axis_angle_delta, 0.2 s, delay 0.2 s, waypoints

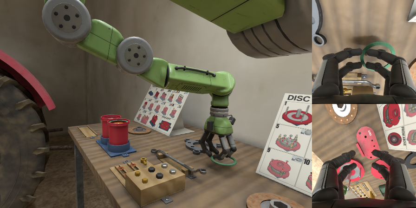R 484 -347 999, 0 0 -100, 91 -41 -1, 39, tips 18 -27 147, 18 27 146, -18 28 146, -18 -28 146. L 526 76 838, 0 0 -100, -1 -100 0, 8, tips 18 13 130, 18 -11 131, -18 -12 131, -18 12 131. Base. Camera 4 -321 1109, 55 82 -14, 83 -55 2

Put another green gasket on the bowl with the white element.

right position: 0.0 -0.1 0.0; rotation: 0.13 0.34 0.93 0.4; gripper: 3.9; thumb: 0.1 0.1 0.0; index: 0.0 0.0 0.0; middle: 0.0 0.1 0.0; ring: 0.0 -0.1 0.0
left position: -1.2 2.3 1.9; gripper: 0.0; thumb: 0.0 -0.2 -0.2; index: 0.0 0.4 -0.3; middle: 0.0 0.6 -0.3; ring: 0.0 -0.6 -0.3
base: 0.0 0.0 0.0
